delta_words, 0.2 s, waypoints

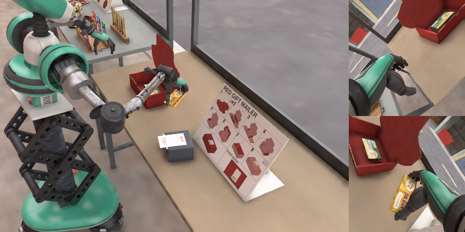R -3 977 1421, 1 100 -1, 45 0 89, 96, tips 15 -20 119, 21 111 121, 4 111 123, -13 111 119, -28 103 103. L -406 973 1873, 1 100 0, -98 1 -18, 73, tips 15 -3 124, 21 -91 126, 4 -91 125, -13 -91 121, -28 -92 108. Base. Camera 1111, 0 61 79, 100 0 0

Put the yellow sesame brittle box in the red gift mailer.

R left 35 up 1 away 23 ccw 14t498506502i500492503m500495501r500497501l500501500 L right 0 open 1t500500500i500500500m500500500r500500500l500499500 B500500500
